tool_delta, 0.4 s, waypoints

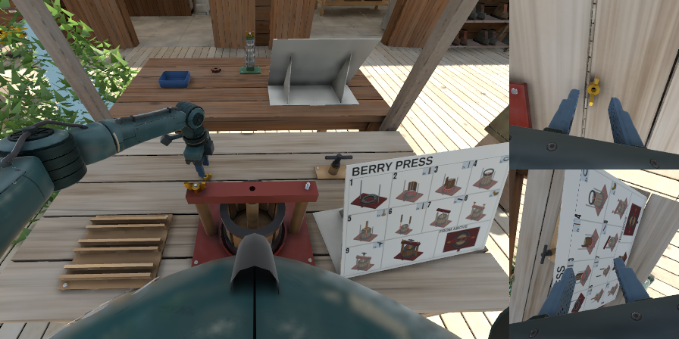R 460 239 229, 0 94 35, 57 28 -77, 52. L -171 526 472, 0 100 0, 11 0 99, 41. Base. Head 0 49. Camera 581, 0 75 66, 100 0 0

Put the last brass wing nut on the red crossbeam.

L500500539 B500500500
